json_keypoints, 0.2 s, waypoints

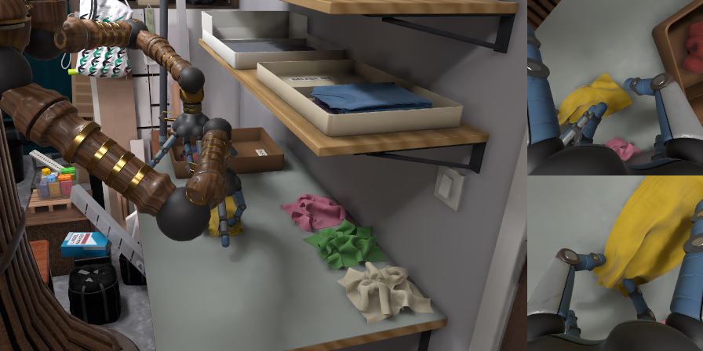R 545 -1 824, 0 0 -100, 100 0 0, 53, tips 0 -36 179, 146 0 158, 0 36 179, -146 0 158. L 499 250 913, 0 -1 -100, -26 97 -1, 54, tips 0 36 179, 146 0 158, 0 -37 179, -146 0 157. Camera 379 -1275 1552, 21 89 -41, 98 -22 3
{"right": {"points": [545.2, -0.6, 944.5, 508.7, -0.5, 824.6, 581.2, -0.7, 824.4], "thumb": [0.0, -36.2, 178.8], "index": [145.7, -0.2, 157.8], "middle": [0.3, 35.9, 179.2], "ring": [-145.7, 0.0, 157.9]}, "left": {"points": [498.6, 250.5, 1033.1, 489.2, 285.3, 912.8, 508.1, 214.1, 913.3], "thumb": [0.0, 36.3, 178.9], "index": [146.1, 0.1, 157.6], "middle": [0.0, -37.0, 178.8], "ring": [-145.5, 0.0, 157.4]}}

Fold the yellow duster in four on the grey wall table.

{"right": {"points": [539.5, -1.3, 945.6, 502.1, -1.3, 825.8, 575.6, -1.4, 825.4], "thumb": [0.0, -36.2, 179.0], "index": [146.4, -0.2, 157.7], "middle": [0.3, 35.8, 178.9], "ring": [-145.9, 0.0, 157.9]}, "left": {"points": [498.7, 250.5, 1033.1, 489.3, 285.3, 912.9, 508.2, 214.1, 913.3], "thumb": [0.0, 36.9, 178.9], "index": [146.1, 0.1, 157.7], "middle": [0.0, -37.2, 178.7], "ring": [-145.6, 0.0, 157.3]}}
